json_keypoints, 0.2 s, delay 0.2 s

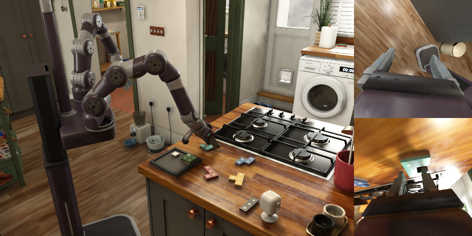R 546 -332 29, 58 11 -81, -20 98 -1, 43. L 347 374 140, 25 -25 -93, -43 -89 12, 94. Base. Camera -113 -1447 754, 36 84 -42, 91 -41 -3
{"right": {"points": [477.1, -345.1, 126.3, 552.4, -363.3, 29.4, 540.0, -301.5, 28.7]}, "left": {"points": [317.0, 403.8, 252.6, 322.9, 323.0, 147.3, 372.1, 425.0, 133.5]}, "base": [0.0, 0.0, 0.000]}

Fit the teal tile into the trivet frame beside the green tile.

{"right": {"points": [476.9, -345.9, 123.0, 552.4, -364.2, 26.3, 540.0, -302.4, 25.5]}, "left": {"points": [316.7, 403.9, 252.6, 322.7, 323.1, 147.3, 371.9, 425.1, 133.6]}}
